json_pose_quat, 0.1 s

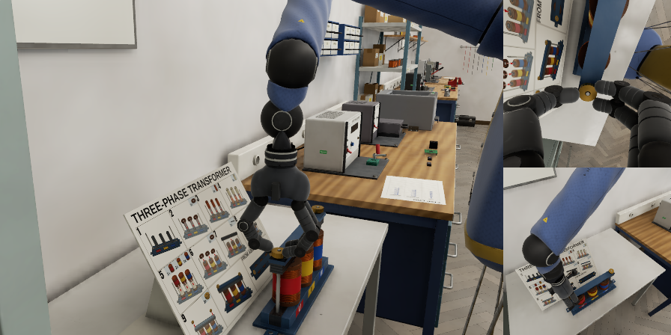R 480 217 165, -1 0 -100, -93 -36 0, 21, tips 0 -23 158, 15 20 160, -15 20 160. Base. Camera 64 910 551, 55 -79 -26, -82 -57 1
{"arm": {"position": [0.480, 0.217, 0.165], "rotation": [0.001, 0.824, -0.566, -0.003], "gripper": 0.021, "thumb": [0.000, -0.023, 0.158], "index": [0.015, 0.020, 0.160], "middle": [-0.015, 0.020, 0.160]}, "base": [0.000, 0.000, 0.000]}

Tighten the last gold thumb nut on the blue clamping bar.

{"arm": {"position": [0.481, 0.216, 0.164], "rotation": [0.001, 0.819, -0.573, -0.004], "gripper": 0.017, "thumb": [0.000, -0.020, 0.157], "index": [0.015, 0.017, 0.159], "middle": [-0.015, 0.018, 0.159]}}
